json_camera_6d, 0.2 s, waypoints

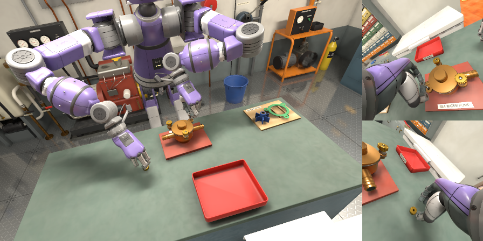R -148 150 685, 12 74 66, 70 42 -59, 30, tips 15 25 124, 24 69 126, 7 69 125, -10 41 66. L 41 -23 764, 12 74 66, -58 -49 65, 4, tips 18 -33 106, 19 -60 108, 6 -44 67, -10 -41 59. Base. Camera 607, -12 -74 -66
{"right": {"position": [-0.148, 0.150, 0.685], "rotation": [0.709, -0.529, 0.466, 0.696, 0.416, -0.585], "gripper": 0.030, "thumb": [0.015, 0.025, 0.124], "index": [0.024, 0.069, 0.126], "middle": [0.007, 0.069, 0.125], "ring": [-0.010, 0.041, 0.066]}, "left": {"position": [0.041, -0.023, 0.764], "rotation": [-0.802, 0.466, -0.373, -0.584, -0.485, 0.651], "gripper": 0.004, "thumb": [0.018, -0.033, 0.106], "index": [0.019, -0.060, 0.108], "middle": [0.006, -0.044, 0.067], "ring": [-0.010, -0.041, 0.059]}, "base": [0.000, 0.000, 0.000]}

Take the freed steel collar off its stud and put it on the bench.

{"right": {"position": [-0.149, 0.142, 0.678], "rotation": [0.709, -0.529, 0.467, 0.696, 0.416, -0.586], "gripper": 0.030, "thumb": [0.015, 0.025, 0.124], "index": [0.024, 0.069, 0.126], "middle": [0.007, 0.069, 0.125], "ring": [-0.010, 0.041, 0.065]}, "left": {"position": [0.050, -0.030, 0.755], "rotation": [-0.843, 0.429, -0.324, -0.524, -0.518, 0.677], "gripper": 0.000, "thumb": [0.018, -0.040, 0.103], "index": [0.020, -0.052, 0.104], "middle": [0.006, -0.044, 0.066], "ring": [-0.010, -0.041, 0.057]}, "base": [0.000, 0.000, 0.000]}
